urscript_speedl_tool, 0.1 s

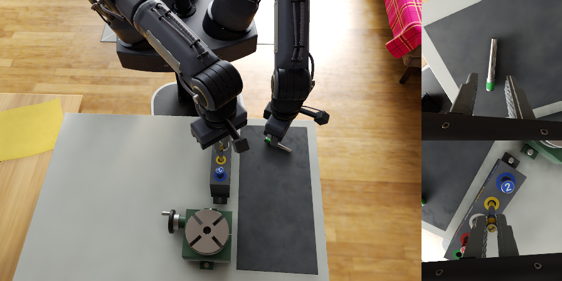R -11 711 377, 0 100 0, -84 0 -54, 11. L 142 820 460, 0 100 0, -50 0 -86, 33. Camera 874, -4 88 48, 100 5 0

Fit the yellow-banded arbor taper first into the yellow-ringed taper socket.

speedl(in_tool([0.000, 0.004, 0.020, 0.00, 0.00, 0.00]), a=5) # right
rq_move(255) # right
speedl(in_tool([0.000, 0.000, 0.000, 0.00, 0.00, 0.00]), a=5) # left
rq_move(178) # left
